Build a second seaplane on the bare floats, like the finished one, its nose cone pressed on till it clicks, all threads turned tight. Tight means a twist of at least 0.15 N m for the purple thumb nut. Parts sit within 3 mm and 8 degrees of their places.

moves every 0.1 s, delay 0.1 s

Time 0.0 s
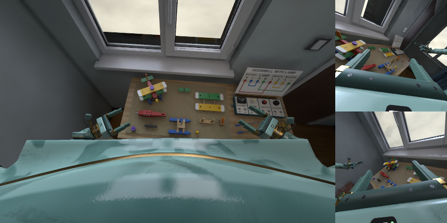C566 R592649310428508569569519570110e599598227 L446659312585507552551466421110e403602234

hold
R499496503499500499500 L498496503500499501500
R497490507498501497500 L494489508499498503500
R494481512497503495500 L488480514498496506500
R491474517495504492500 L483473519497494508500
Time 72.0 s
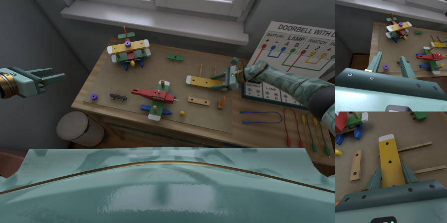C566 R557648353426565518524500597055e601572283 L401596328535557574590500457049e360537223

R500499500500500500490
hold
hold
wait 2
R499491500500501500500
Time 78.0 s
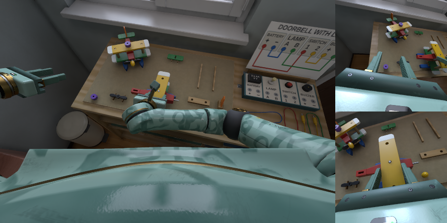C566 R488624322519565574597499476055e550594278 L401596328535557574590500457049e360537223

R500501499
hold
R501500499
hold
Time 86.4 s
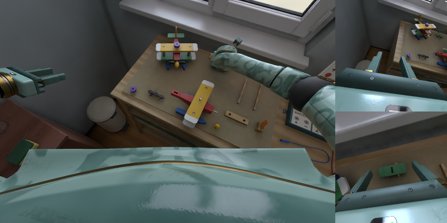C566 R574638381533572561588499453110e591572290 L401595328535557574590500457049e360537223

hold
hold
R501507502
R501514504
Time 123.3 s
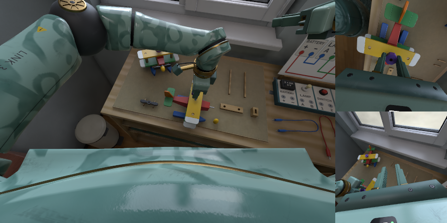C566 R579561344466558574591501542024e636531242 L527617318499600500515500599029e458540307

L504509498
L501503500500498499500
hold
L499500500500500500500
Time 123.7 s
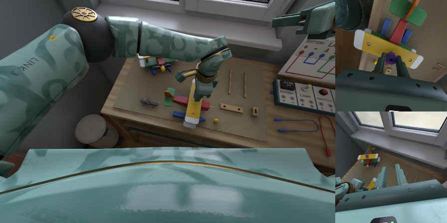C566 R579561344466557574591501542024e636531242 L529620317500600501507499600029e461544306

hold
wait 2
L499501499
L499503499
L499504499
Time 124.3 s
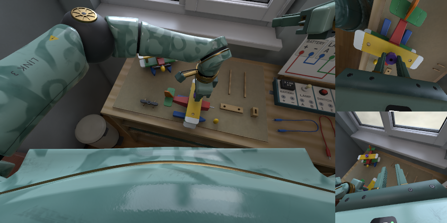C566 R579561344466558574591501542024e636531242 L529620317499600501507499600029e461544306

L499503499
L499502500
L499502500
hold
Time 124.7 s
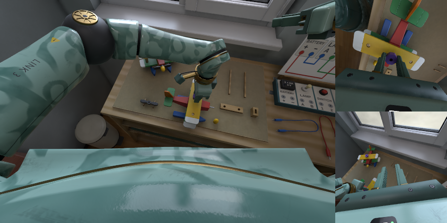C566 R579561344466558574591501542024e636531242 L529622317499600501507499600029e460545306

L500501499
hold
L500501500
hold
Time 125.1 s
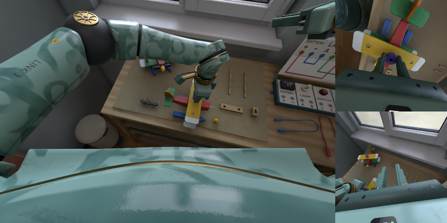C566 R579561344466558574591501542024e636531242 L529622317499600501507499600029e461545306

L500500501
hold
L499500500
hold
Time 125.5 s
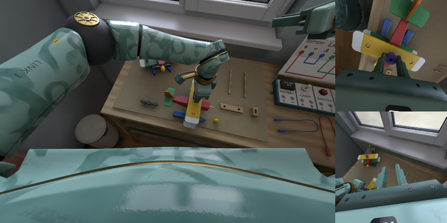C566 R579561344466557574591501542024e636531242 L529622317499600501507500600029e461545306

L499501500
hold
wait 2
L500501500
L500502499
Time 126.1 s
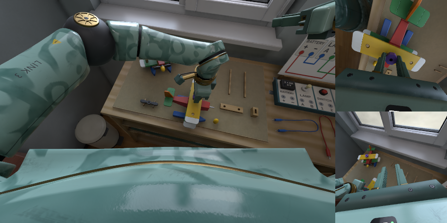C566 R579561344466557574591501542024e636531242 L529623317500600501507499600029e460546306

L500503499
L500503499
L500503499
L500499499
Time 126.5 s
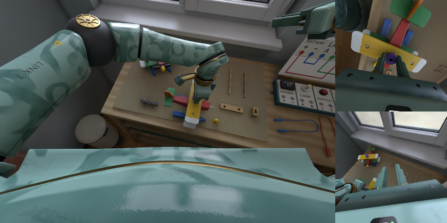C566 R579561344466558574591501542024e636531242 L529624317500600500507500600029e461546306

hold
hold
hold
hold
hold
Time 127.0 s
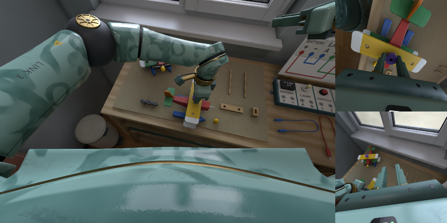C566 R579561344466558574591501542024e636531242 L529624317499600501507499600029e461546306

L500500499500523500506
L500500499500546500500
L500500499500555500500
L500500499500555500500
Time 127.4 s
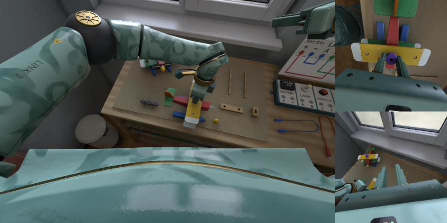C566 R579561344466557574591501542024e636531242 L529624317499600500548500588029e461545306

L500500499500555500500
L500500499500555500500
L500500499500555500500
L500500499500556500500
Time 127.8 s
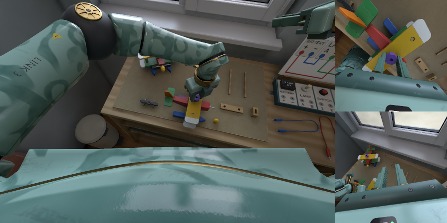C566 R579561344466558574591501542024e636531242 L529624317499600501597501525029e463541306

L500500499500555500500
L500500499500555500500
L500500499500556500500
L500500499500556500500
